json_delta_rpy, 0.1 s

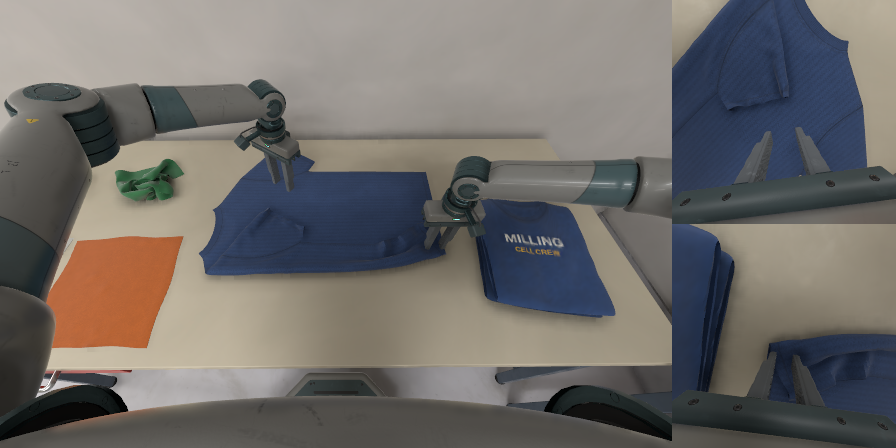R 526 -275 823, 1 -1 -100, -1 100 -1, 29. L 700 156 882, 0 0 -100, 57 82 0, 43. Base. Head 0 55. Camera 129 -1 1490, 57 0 -82, 0 -100 0

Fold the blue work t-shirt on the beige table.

{"right": {"position": {"x": -4.4, "y": 0.1, "z": 0.3}}}
